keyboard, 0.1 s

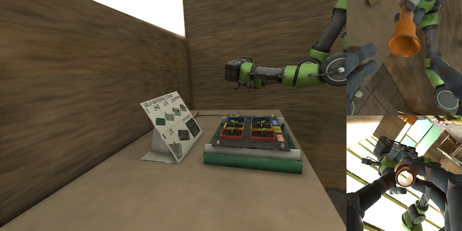R 402 86 1122, -34 6 -94, 70 68 -22, 13, tips 0 -16 145, 12 14 146, -12 14 146. L 392 59 1018, 45 45 77, 51 -84 19, 63, tips 0 41 146, 12 -40 146, -12 -40 147. Base. Camera 356, -2 22 98, 100 9 0

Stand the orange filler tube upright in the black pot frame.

R> x13 L> f2 w5
